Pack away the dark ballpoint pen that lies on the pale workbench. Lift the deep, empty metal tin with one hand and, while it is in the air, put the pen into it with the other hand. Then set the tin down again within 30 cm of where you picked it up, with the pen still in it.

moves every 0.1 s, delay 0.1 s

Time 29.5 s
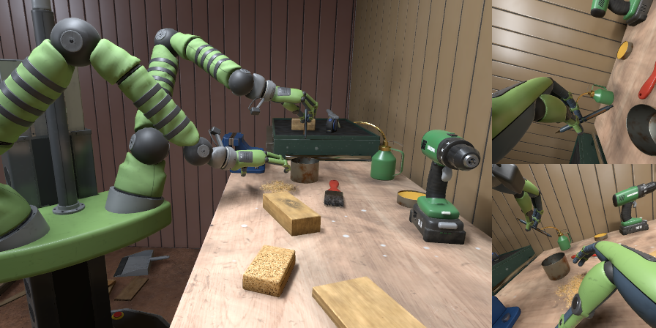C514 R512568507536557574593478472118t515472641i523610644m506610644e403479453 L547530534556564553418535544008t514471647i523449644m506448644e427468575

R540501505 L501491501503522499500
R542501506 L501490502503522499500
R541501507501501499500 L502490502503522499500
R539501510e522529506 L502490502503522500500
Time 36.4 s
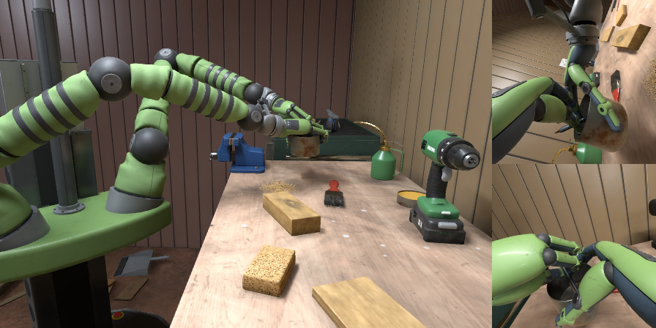C514 R547549529537557573593478470094t515484645i523593644m505594644e418499458 L550541531575565486484538591009t514472647i523448645m506447644e422483593

Lt500502500i500498499m500497500
Rt501531506 Lt500503501i500497500m500497500
Lt500503500i500495500m500496500
Ri498477498m500485498 Lt500502500i500495500
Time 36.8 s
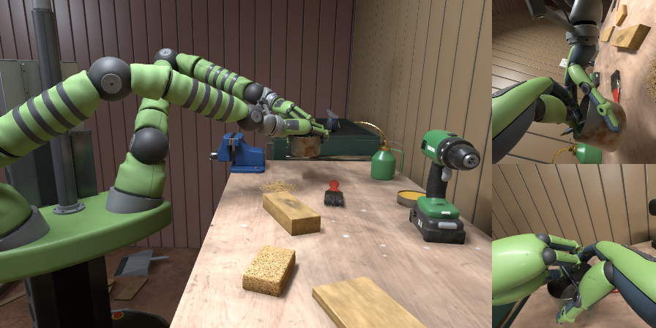C514 R547549529537557573593478470087t515491646i523592644m506593644e418499458 L550541531575565486484538591014t515474647i523445645m506444644e422483593

Rt501524502i498480498m500489498
hold
Ri498477498m501486498 L498497500
L497493500i500501500
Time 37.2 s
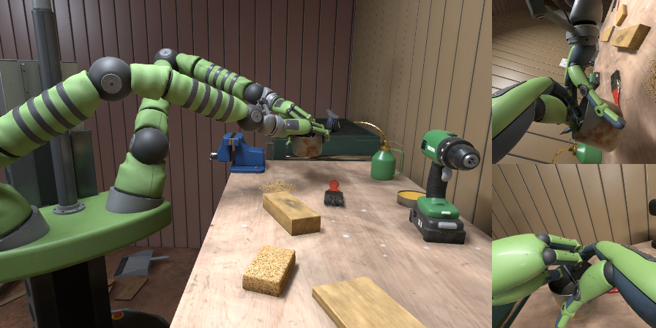C514 R547549529537557573593478470102t515483642i523599643m506599643e418499458 L550541531575565486484538591019t515475647i523441645m506442644e422483593

Rt502528504i498472498m500482498 L495485500
L493477501
L489469503i500500499e482483483
Rt501527502i498482498m501490499 L484463503
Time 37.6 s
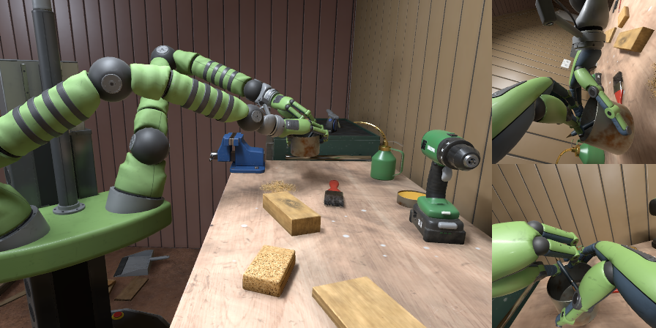C514 R547549529537557573593478470095t515484645i523593644m506594643e418499458 L549537531575565486484538591018t515475647i523442645m506442644e419480591

R499501499 L478457504
R499506500t501531507i498473499 L471453505t500501500
R499515500t501528504i498472498m500482498 L468453505e458487476
R498526500 L469458505e461492479
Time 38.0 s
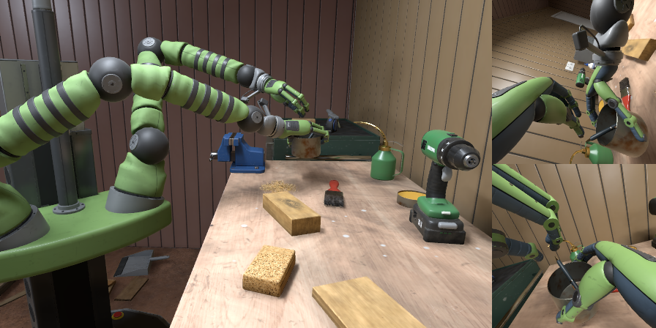C514 R547550529537557573593478470087t515491646i523592644m506593643e418499458 L542523533575565486484538591019t514476647i523442644m506442644e410474583

R498536500 L474466504
R499543500t502527502i498482498m501490499e505517516 L480475503
R499542500e506518517 L487484501
R499538500t501531507i498473499e505517515 L493491500
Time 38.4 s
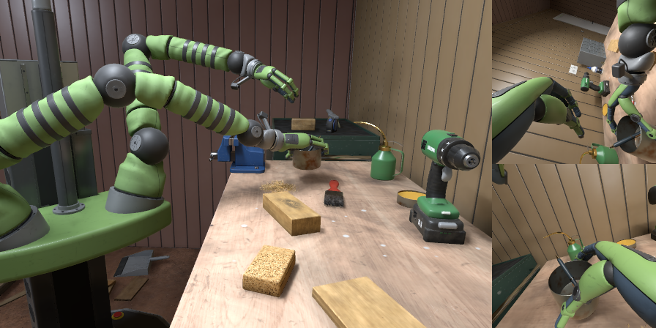C514 R547561529537557573593478470102t515483642i523599643m506599643e419502461 L534513534575565486484538591019t514476647i523442644m506442644e398472577

R499529499i498472498m500482498e505515510
R499521499e503511507
R499512500e502507504
Rt502527502i498481498m501489499e502505503
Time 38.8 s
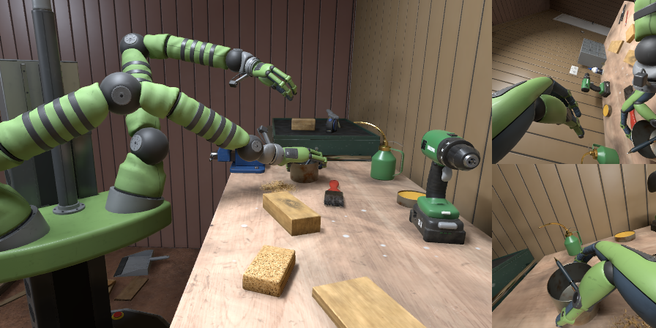C514 R547571529537557573593478470094t515484645i523593644m506594643e421507464 L533511534575565486484538591019t514476647i523442644m506442644e396471576

hold
hold
Rt500529504i498473498
Rt498520501i498476498m500485499
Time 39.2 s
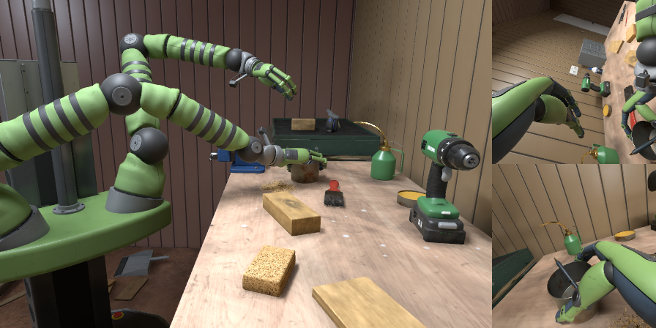C514 R547572529537557573593478470086t517492646i523593644m506594643e421508465 L533512534575565486484538591019t514476647i523442644m506442644e396471576

hold
Rt499526502i498481498m500489499 L499499500
Rt500530506i498479499m501488499
Rt500514507i499487500m500492500
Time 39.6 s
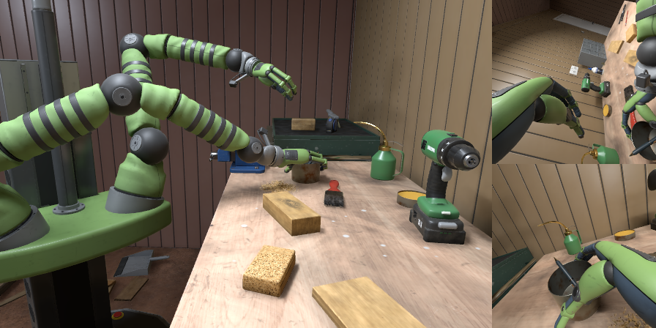C514 R547572529537557573593478470102t516481641i523598644m506598644e421508465 L533511534575565486484538591019t514476647i523442644m506442644e396471576

Rt500497499i500497500m500497500
Rt499491496i500501500m500501500
Rt499491495i500503500m500503500
Rt500495497i500506500m500505500
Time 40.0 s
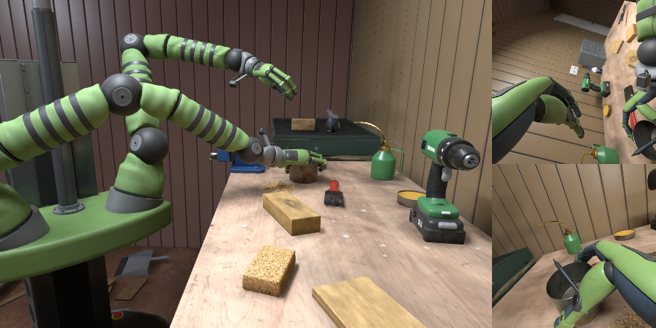C514 R547572529537557573593478470100t515480644i523595644m506595644e421508465 L533512534575565486484538591019t514476647i523442644m506442644e396471576

Rt500497499i500508500m500507500
Rt500496500i500509500m500508500
Rt500499500i500505500m500505500
Ri500501500
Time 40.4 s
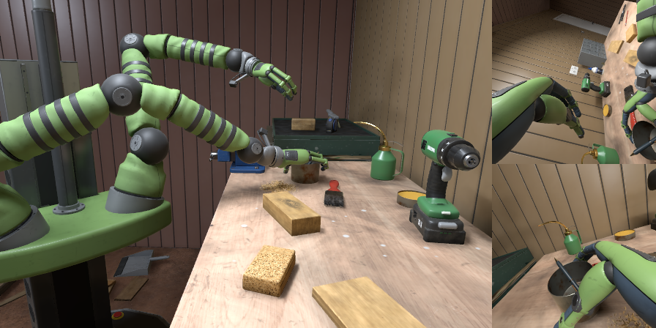C514 R547572529537557573593478470114t515475642i523605644m506604644e421508465 L533511534575565486484538591019t514476647i523442644m506442644e396471576

Rt500502501
R498497497
R496494493t500501501
R494487486
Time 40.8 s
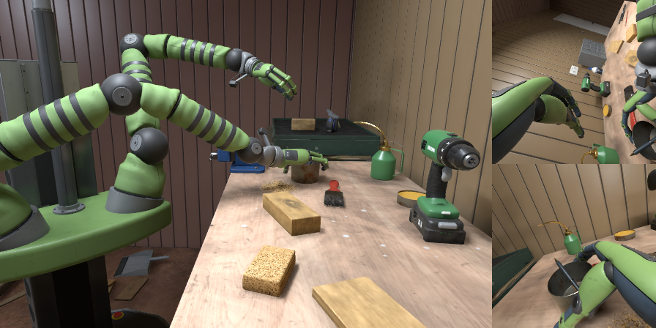C514 R546572529537557573593478470113t515476642i523605644m506605644e421508465 L533512534575565486484538591019t514476647i523442644m506442644e396471576

R492479478
R489471469t500501500
R487465463
R485460458
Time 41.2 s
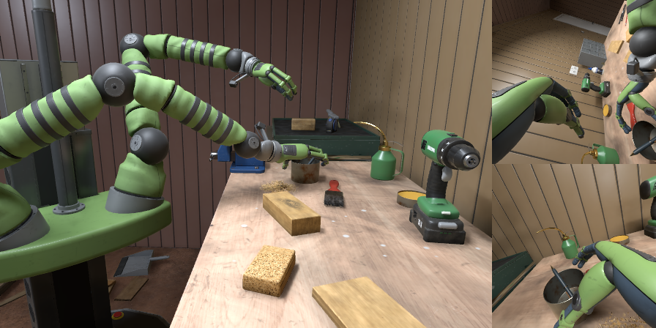C514 R544565521538557573593478470113t515477643i523605644m506605644e419502460 L533512534575565486484538591019t514476647i523442644m506442644e396471576

R484456454
R484456453500500500500
R484459456
R486466464
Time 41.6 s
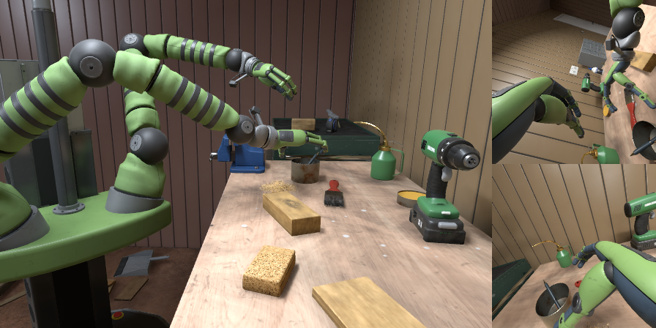C514 R540552507538557573593478469111t516478643i523605644m506605644e414490446 L533512534575565486484538591019t514476647i523442644m506442644e396471576

R490475474
R493484484
hold
hold
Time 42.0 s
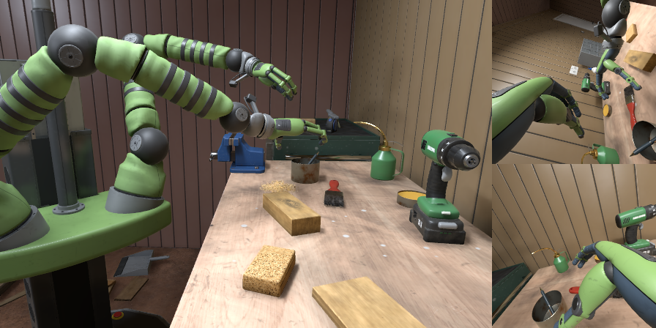C514 R537544499538557573593478470112t515478643i523605644m506605644e409484436 L533512534575565486484538591019t514476647i523442644m506442644e396471576

R499498498
hold
hold
hold
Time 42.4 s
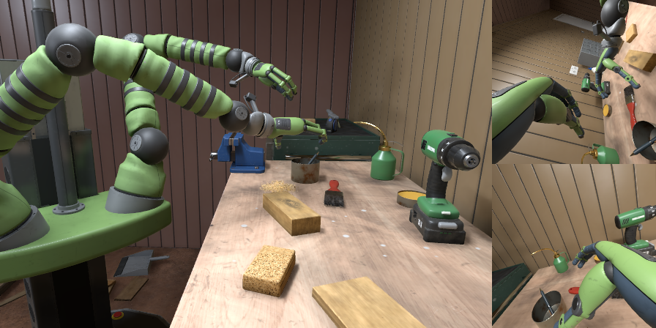C514 R537544498538557573593478470112t515478643i523605644m506605644e409484435 L533512534575565486484538591019t514476647i523442644m506442644e396471576

hold
hold
hold
hold
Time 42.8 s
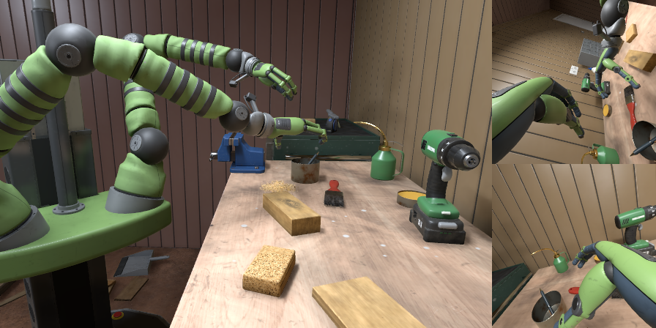C514 R537544498538557573593478470112t515478643i523605644m506605644e409484435 L533512534575565486484538591019t514476647i523442644m506442644e396471576

hold
hold
hold
hold
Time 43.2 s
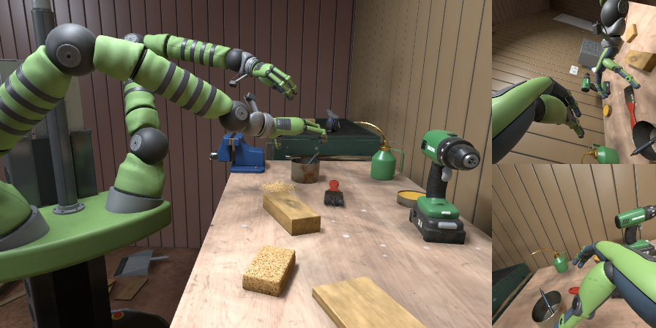C514 R537544498538557573593478470112t515478643i523605644m506605644e409484435 L533512534575565486484538591019t514476647i523442644m506442644e396471576

done
